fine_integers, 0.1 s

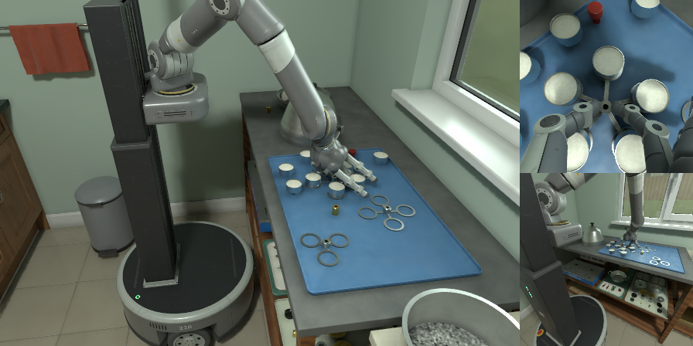R 559 -233 812, 35 33 -88, 69 -73 0, 14, tips 0 -21 175, 30 126 156, 0 17 177, -30 126 155. Base. Camera 178 -1257 1508, 11 84 -54, 99 -14 -2
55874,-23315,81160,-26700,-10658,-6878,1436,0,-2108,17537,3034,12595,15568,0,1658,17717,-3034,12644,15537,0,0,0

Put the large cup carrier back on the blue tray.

55781,-23271,81068,-26692,-10640,-6866,46,0,92,16588,3034,12602,15559,0,-1489,16052,-3034,12659,15535,-4,0,4
